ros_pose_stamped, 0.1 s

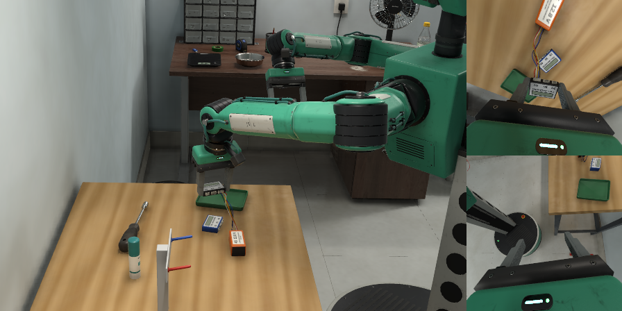R 430 188 181, -49 35 -80, 60 80 -1, 84. L 328 609 103, 15 -8 -99, 42 91 -1, 59. Camera -622 1587 821, 61 -67 -42, -73 -68 3
right_pose: {position: {x: 0.4304, y: 0.1879, z: 0.1813}, orientation: {x: -0.300, y: -0.900, z: -0.093, w: 0.303}}
right_gripper: {position: 0.0840}
left_pose: {position: {x: 0.3280, y: 0.6086, z: 0.1027}, orientation: {x: 0.211, y: 0.974, z: -0.023, w: 0.082}}
left_gripper: {position: 0.0593}

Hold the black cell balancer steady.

right_pose: {position: {x: 0.4009, y: 0.2252, z: 0.1591}, orientation: {x: -0.358, y: -0.848, z: -0.147, w: 0.362}}
left_pose: {position: {x: 0.3248, y: 0.5875, z: 0.0982}, orientation: {x: 0.303, y: 0.949, z: -0.032, w: 0.080}}
left_gripper: {position: 0.0495}
